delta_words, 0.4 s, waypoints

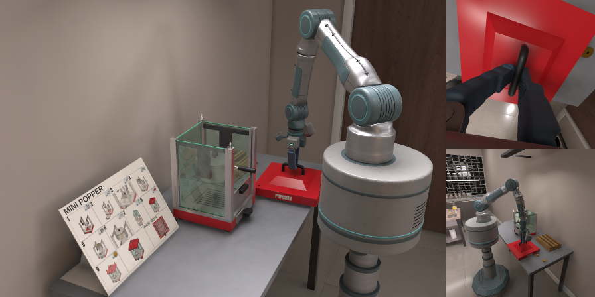R 305 851 1816, 1 100 0, 39 0 92, 13. Base. Camera 959, 0 39 92, 100 0 0

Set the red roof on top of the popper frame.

R right 13 up 161 near 7 ccw 16 close 13 B500500500
